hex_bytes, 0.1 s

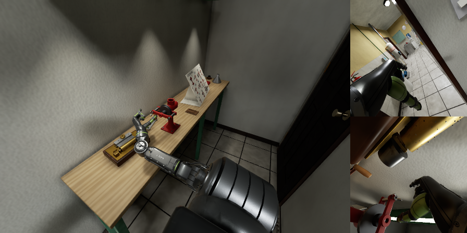R -159 432 666, 44 -31 84, -90 -12 43, 61, tips 15 -5 124, 15 100 125, 6 43 70, -10 40 62, -21 40 56. L -608 271 -123, -40 89 22, 77 46 -44, 72, tips 15 13 123, 15 -106 124, 6 -43 74, -10 -40 66, -22 -39 59. Base. Head -60 34. Camera 613, 0 56 83, 100 0 0

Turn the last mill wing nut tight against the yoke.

7F77F68007FA83C75B40E80080080080380D7FB8008008008017FE81380180180C7FC7FF8038008008003F2800800800800800800800800800800800800800800800800800800800800
